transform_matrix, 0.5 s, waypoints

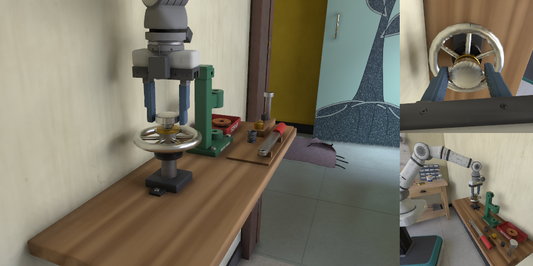R 700 0 138, 0 1 -100, -86 -52 -1, 52. Camera 214 382 314, 68 -66 -32, -69 -72 0
matrix: 0.518 -0.856 0.004 0.700 -0.855 -0.518 0.014 0.000 -0.010 -0.011 -1.000 0.138; gripper: 0.052

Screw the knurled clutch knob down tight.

matrix: 0.981 -0.195 0.004 0.700 -0.195 -0.981 0.012 0.000 0.002 -0.012 -1.000 0.137
